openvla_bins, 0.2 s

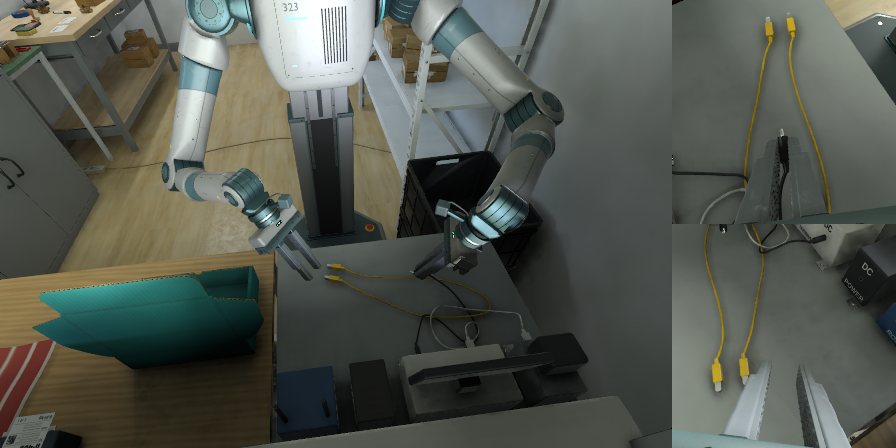R -62 115 818, 55 75 38, -50 65 -57, 28. L 210 115 806, -38 55 74, 20 -74 65, 11. Base. Camera 788, -5 -67 -74

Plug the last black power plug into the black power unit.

128 127 132 130 123 125 56 117 135 122 127 105 104 0 128 128 128
